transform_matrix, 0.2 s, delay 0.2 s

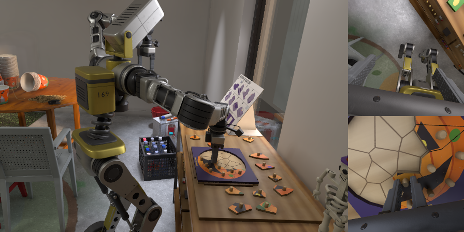R 268 -392 44, 0 0 -100, -67 -74 0, 18. L 287 184 310, 0 0 -100, 0 -100 0, 110. Base. Camera -435 -988 549, 59 73 -34, 79 -61 6
right matrix: 0.738 -0.674 0.002 0.268 -0.674 -0.738 -0.003 -0.392 0.003 0.001 -1.000 0.044; gripper: 0.018
left matrix: 1.000 -0.001 -0.001 0.287 -0.001 -1.000 -0.001 0.184 -0.001 0.001 -1.000 0.310; gripper: 0.110
base: 0.000 0.000 0.000

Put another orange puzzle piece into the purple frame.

right matrix: 0.794 -0.608 0.005 0.277 -0.608 -0.794 -0.002 -0.405 0.005 -0.001 -1.000 0.071
